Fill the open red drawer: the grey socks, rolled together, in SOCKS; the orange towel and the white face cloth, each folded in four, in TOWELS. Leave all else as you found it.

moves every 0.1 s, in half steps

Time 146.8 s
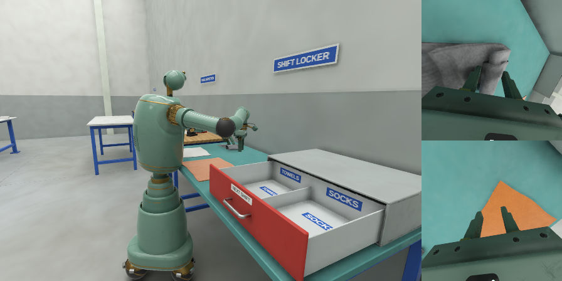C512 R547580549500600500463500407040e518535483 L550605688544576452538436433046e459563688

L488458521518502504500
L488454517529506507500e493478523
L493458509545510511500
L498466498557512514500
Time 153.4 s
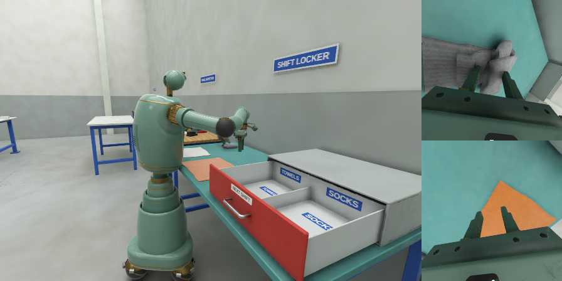C512 R547580549500600500463500407040e518535483 L541606700544576453548436440050e451564694

hold
hold
L498498500
L493486507
L488472515504500500500
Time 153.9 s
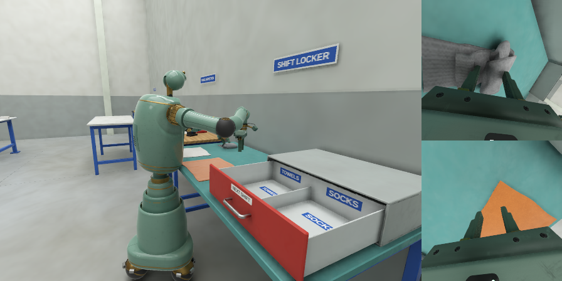C512 R547580549500600500463500407040e518535483 L540605700544577453548436440050e451564695

L486458519516502504500
L486452517529504509500
L491458509543506515500
L498466500554508518500
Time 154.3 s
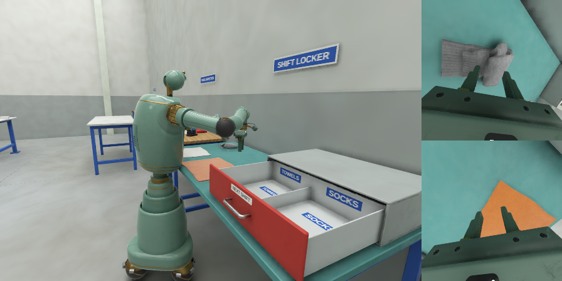C512 R547580549500600500463500407040e518535483 L538596704538587469550453428050e449560698

L503480486560508521500
L509490475564508521500
L511498469564508521500
L512498467562508521500
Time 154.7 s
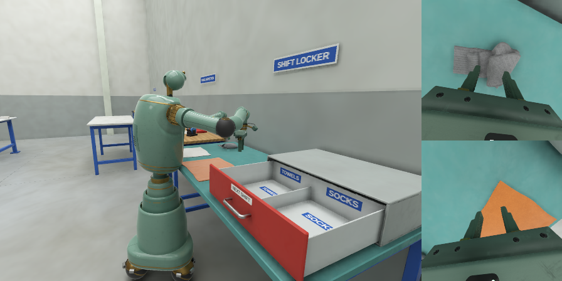C512 R547580549500600500463500407040e518535483 L540593699523597511549498413050e457556695

L512498467562508521500
L514496467560508519500
L511494469553508516500
L509494475543506513500
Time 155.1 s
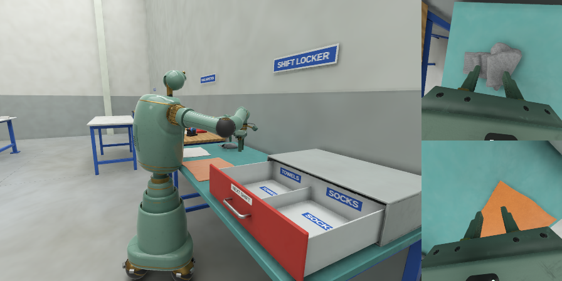C512 R547580549500600500463500407040e518535483 L542593693511586550541542419050e467554684

L505494487525502509500
hold
L498500500500500500500
hold
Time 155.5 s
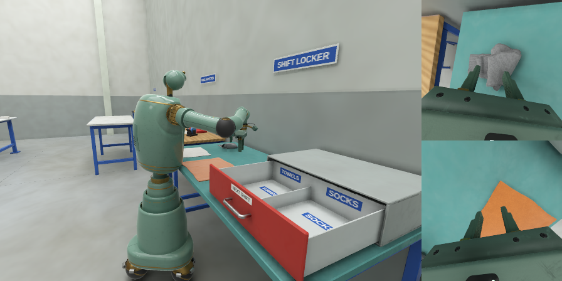C512 R547580549500600500463500407040e518535483 L543592691508580560539553424050e470554680

hold
L503524488495500508500
L506550481493498513500
L504556482495498511500
